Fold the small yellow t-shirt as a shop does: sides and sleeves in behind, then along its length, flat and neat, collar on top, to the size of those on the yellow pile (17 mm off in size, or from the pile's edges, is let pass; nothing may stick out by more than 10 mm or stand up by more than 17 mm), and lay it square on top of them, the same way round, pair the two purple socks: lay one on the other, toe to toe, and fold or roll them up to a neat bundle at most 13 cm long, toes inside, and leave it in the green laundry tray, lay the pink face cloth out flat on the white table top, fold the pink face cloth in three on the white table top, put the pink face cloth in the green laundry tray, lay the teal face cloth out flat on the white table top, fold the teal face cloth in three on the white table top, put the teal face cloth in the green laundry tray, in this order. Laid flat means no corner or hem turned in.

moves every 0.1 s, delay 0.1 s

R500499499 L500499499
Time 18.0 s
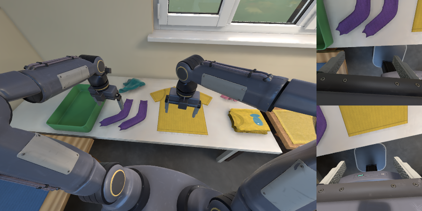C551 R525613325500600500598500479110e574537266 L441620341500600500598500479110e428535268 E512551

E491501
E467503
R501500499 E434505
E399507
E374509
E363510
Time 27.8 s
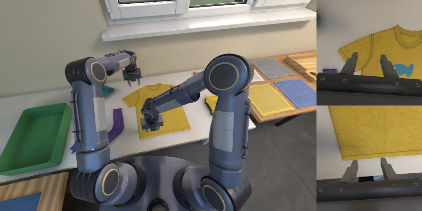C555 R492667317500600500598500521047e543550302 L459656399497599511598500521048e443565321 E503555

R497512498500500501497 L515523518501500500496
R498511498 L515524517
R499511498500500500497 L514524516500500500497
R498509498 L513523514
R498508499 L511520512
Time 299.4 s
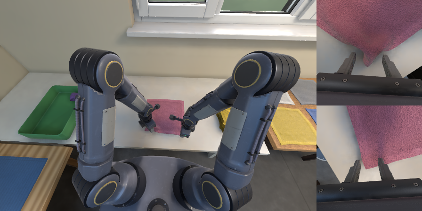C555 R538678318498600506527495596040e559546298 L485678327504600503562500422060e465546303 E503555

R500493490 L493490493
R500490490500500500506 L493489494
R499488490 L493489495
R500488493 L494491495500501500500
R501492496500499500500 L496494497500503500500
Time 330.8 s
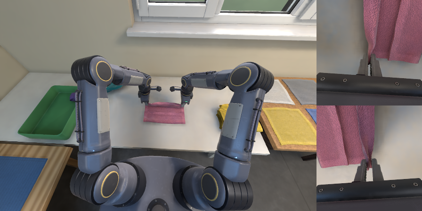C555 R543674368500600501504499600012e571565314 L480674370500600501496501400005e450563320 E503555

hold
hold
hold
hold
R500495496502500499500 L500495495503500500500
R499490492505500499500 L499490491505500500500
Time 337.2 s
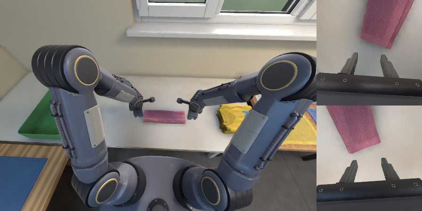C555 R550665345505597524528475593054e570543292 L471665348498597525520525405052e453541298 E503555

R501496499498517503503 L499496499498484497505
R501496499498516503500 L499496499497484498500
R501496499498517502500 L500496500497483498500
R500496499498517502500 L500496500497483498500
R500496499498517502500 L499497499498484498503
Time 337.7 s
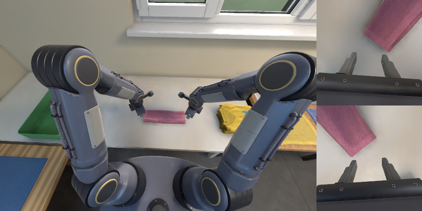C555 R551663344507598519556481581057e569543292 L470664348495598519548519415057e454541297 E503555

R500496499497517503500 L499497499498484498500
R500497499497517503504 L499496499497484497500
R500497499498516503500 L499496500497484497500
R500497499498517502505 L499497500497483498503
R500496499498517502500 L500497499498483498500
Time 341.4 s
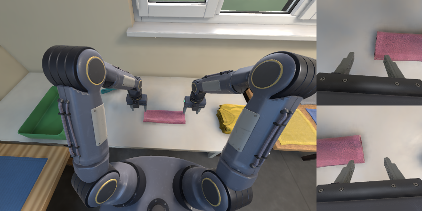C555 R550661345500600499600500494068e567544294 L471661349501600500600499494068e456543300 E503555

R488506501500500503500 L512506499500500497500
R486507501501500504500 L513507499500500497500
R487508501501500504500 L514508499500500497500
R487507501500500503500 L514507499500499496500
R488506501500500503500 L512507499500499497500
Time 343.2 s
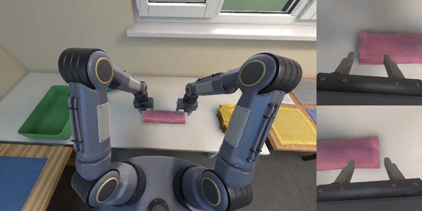C555 R539669346490600499599509495068e565549301 L482669349511599499599489495068e458548305 E503555

R499512499 L501512500
R499513499 L501513499
R499512499 L501512499
R499511499 L500510499
R499508499 L500508499
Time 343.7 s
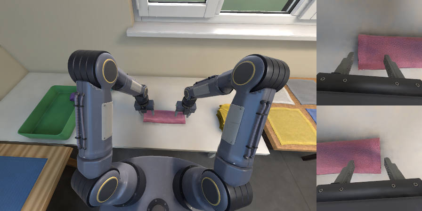C555 R539675346490600499599509495068e564552305 L483675349511599499599489495068e459551309 E503555

R499505499 L500505499
L500503499
R500500499
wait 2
R500501499 L500500499
R500503499 L500502499
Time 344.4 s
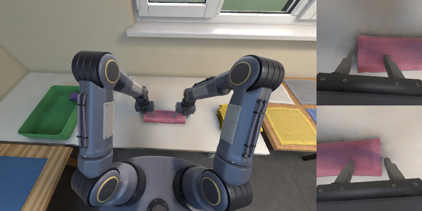C555 R538677346491600499599509495068e563554306 L483677349511599499599489495068e460553311 E503555

R500504499 L500504499
R500504500 L500504499
R500504500 L500504499
R500505499 L500505499
R500505499501500500497 L500505500
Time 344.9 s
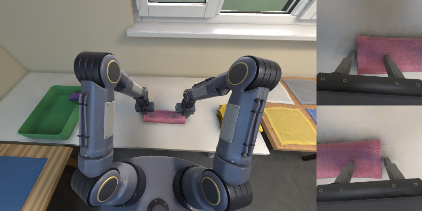C555 R538679346490600499599509495068e563555308 L483679349511599499599489495068e460554312 E503555

R500505499 L500505499
R500498499500500500497 L500498499
hold
hold
hold
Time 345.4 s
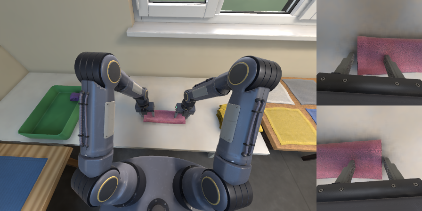C555 R538680346489599500599511495065e564555308 L483680349511599499599489495068e460554312 E503555

hold
hold
R500500499500500499500 L499500499500500501500
hold
R500501499501500499500 L500501499501499501500
hold
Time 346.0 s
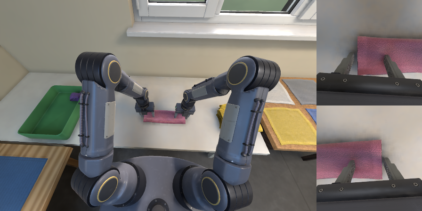C555 R538680346490600500599510495065e563555308 L483680349510599499599490495068e460554312 E503555

L500501499500500501500
hold
R500500499500500500496 L500500499500500500496
R498501499 L502500499
R497501499500500501500 L503501499500500499500
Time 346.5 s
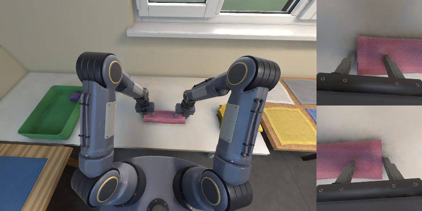C555 R538680346490600501599510495065e563555308 L483680349510599500599490496068e461554312 E503555

R496500499500500501496 L504501499
R496500499500500502500 L504500499500500498500
R495500499500500502496 L504500499
R495500500500500502500 L504500499500501498500
R495500500500500502496 L504500499500501498496
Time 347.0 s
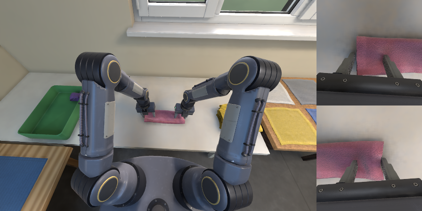C555 R536680346487599501599513495054e564556308 L485680349513599500599487496064e460554313 E503555

R495500500500500502500 L504500499500500497500
R496500500500500503496 L504500499500500497496
R495500500501500504500 L505501499500500497500
R496500500501500504496 L504500499500500496496
R496500499500500504500 L506500499500500495500
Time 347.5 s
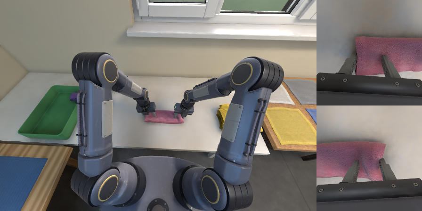C555 R534680346482598501598518495042e566557309 L487680349517598499598483495052e458555313 E503555

R496500499500500505496 L504500500500500494496
R496500499500500505500 L505501499500500494500
R497500499501500504496 L503500500500500495496
R497501499500500503500
R499500500500500502496 L501500500500500498496
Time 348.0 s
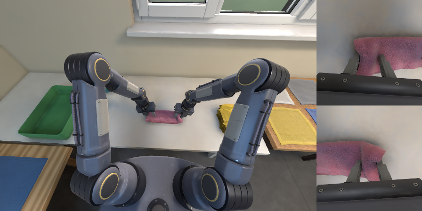C555 R533680346475597502597525495034e571558309 L488680349525597499597475495044e452556315 E503555

hold
R500500500500500500496 L500500499500500500496
R499501499
R500500499500500500496 L500500499500500500496
R500500499
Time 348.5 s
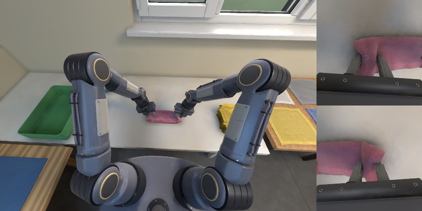C555 R532680346474596501596526495024e573559308 L488680349526597499597474495033e451556315 E503555

R500500499500500499496 L500500500500500500496
hold
R500501499500500499496 L499500499500500500496
L499500499
L499500499501500500496
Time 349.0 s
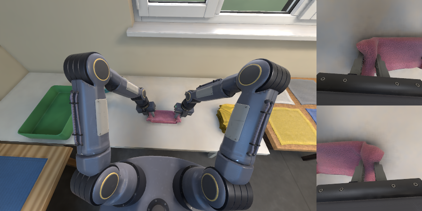C555 R532680346474597501596526495020e572559309 L488680349526597498596474495026e451556315 E503555

hold
R501501499500500500496 L499500499500500500496
hold
R501501499500501500506 L500501499500500501496
hold
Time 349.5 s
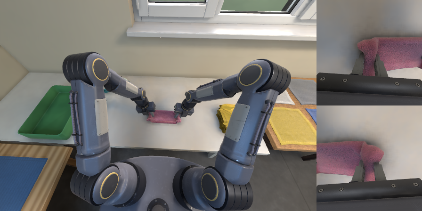C555 R532680347473596501596527495018e573559309 L489680349527596499596473495020e450556315 E503555

R501499499500500499500 L499499499500500500496
R501498499 L499498499
R501496499500500499506 L499496499500500500496
R501493499 L499493499500500501500
R501490499500500499506 L499490499
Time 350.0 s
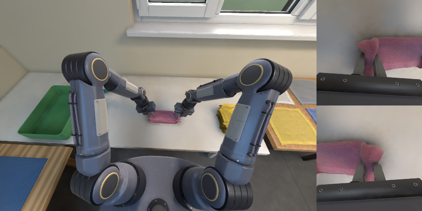C555 R532679346474596501596526495017e573558308 L489679349527596499596473495017e450556314 E503555

R500488499 L499488499
R500488499 L499488499500500500496
R500488499 L499488499
R500489500 L500489500
R500490500 L499490500
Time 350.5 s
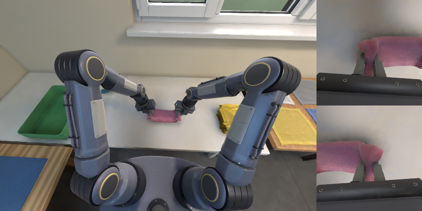C555 R532673346474597501596526495016e573555305 L488673349526596499596474496016e450552311 E503555

R500492499 L499492499
R501494499 L500494499
R501496499 L500496499
hold
hold
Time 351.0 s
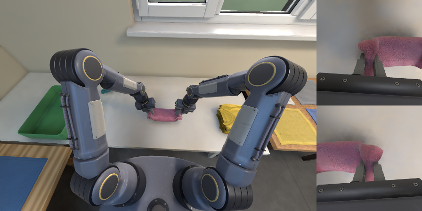C555 R533670346474597501596526495016e573553303 L489670349526596499596474495016e449550309 E503555

hold
R500497499 L499497499
R500493499 L499493499
R500487499 L500488499
R500484499 L500484499
R500480499 L500480499
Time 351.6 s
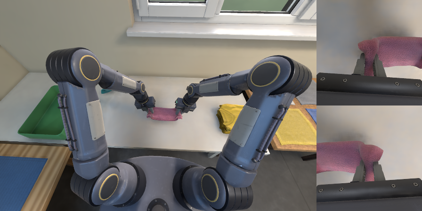C555 R533667346474597501597526495016e573551301 L489667349526596499596474495016e449549307 E503555

R500478499 L500477499
R500477499 L500477499
R499477499 L499477499
R499477499500500500500 L499477499
R500477499 L500478499
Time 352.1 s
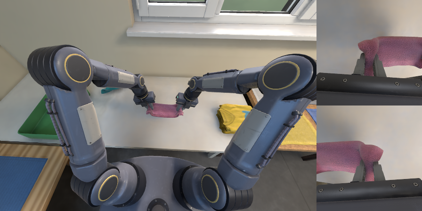C555 R532655346474597501596526495016e573546294 L489655349526596499596474496016e447544301 E503555

R500479499 L500479499
R500482499 L500482499
R500486499 L500486499500500500506
R500490499 L500490499
hold
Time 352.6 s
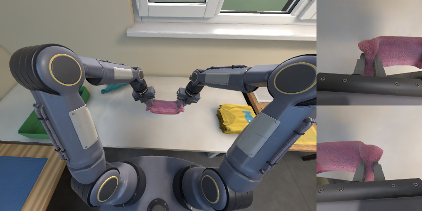C555 R532646346474597501596526495016e574543289 L489646349526596499596474496016e446540295 E503555

hold
hold
L499499499
hold
R500499499
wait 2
B500501503
B501504513
B502508527
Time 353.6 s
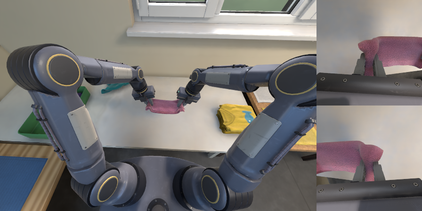C555 R532646346474597501596526495016e574542288 L489645349526596499596474496016e445540294 E503555

B503513542
B504517554
R498499499500500500506 B505520564
B505522571
B505523576
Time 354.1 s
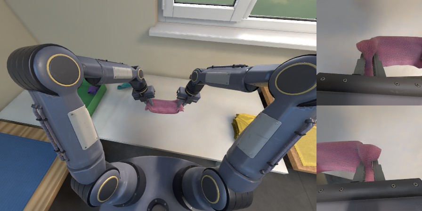C555 R532646346474596501596526495016e574542288 L489645349526596499596474496016e445540295 E503555

B505524578
B505524576
L500499499500500500506 B504522571
B504519562
B503516552
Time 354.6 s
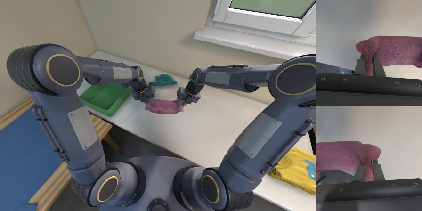C555 R532646346474597501596526495015e574542288 L489645348527596498596473495015e446540294 E503555

L501499499501500501500 B503512539
B502508526
B501503512
L501500499 B502502509
B504503519
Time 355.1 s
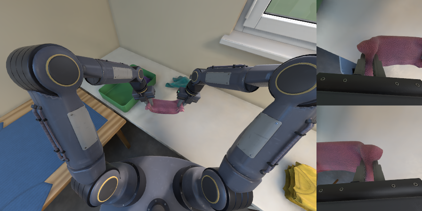C555 R532646346474597501596526495015e575542288 L489645348526596499596474495015e446540294 E503555

B508507534
B511510547
B514513559
B515514566
B516515574
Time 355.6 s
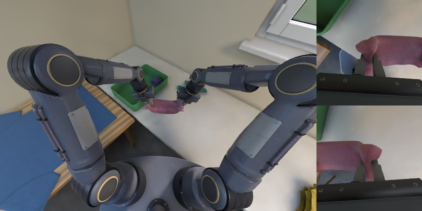C555 R532646346474596501596526495015e574542288 L489646349526597499596474495015e446540294 E503555

R500499499500500499506 B517516578
B516516577
B516516574
B515514568
B514513561
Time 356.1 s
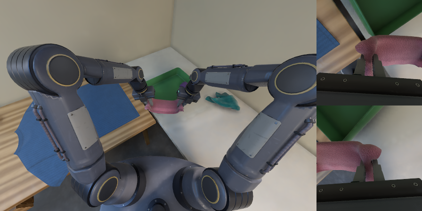C555 R532646346474597501597526495014e574542288 L489646348526597499596474495015e446540294 E503555

B511510548
R501499498 B508508537
L500499499 B505504522
hold
hold
